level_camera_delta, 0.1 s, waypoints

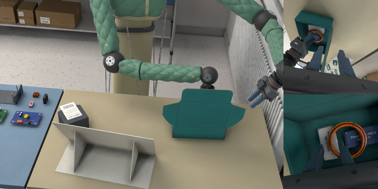R 366 1221 1352, 0 94 -35, -100 0 1, 34. L 539 1040 1252, -50 86 4, -2 3 -100, 34. Base. Camera 2147, 3 63 78, 100 -4 0

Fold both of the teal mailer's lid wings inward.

R497475502 L499500500500500499500 B500500500
